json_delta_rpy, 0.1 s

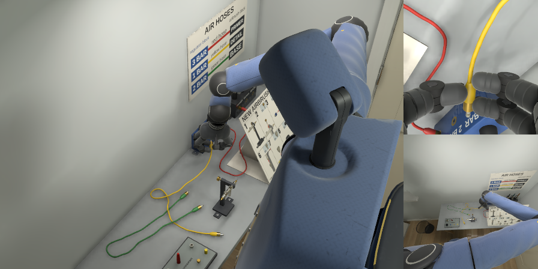R 538 -627 84, 21 -22 -95, 89 45 10, 4, tips 0 -15 159, 15 10 161, -15 13 161. Base. Camera -10 581 1391, 32 -66 -68, -90 -43 -1

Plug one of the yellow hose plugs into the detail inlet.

{"arm": {"position": {"x": -1.6, "y": -23.4, "z": 1.0}, "rotation": {"roll": -1.5, "pitch": 1.3, "yaw": 3.1}, "grip": 0.00}}
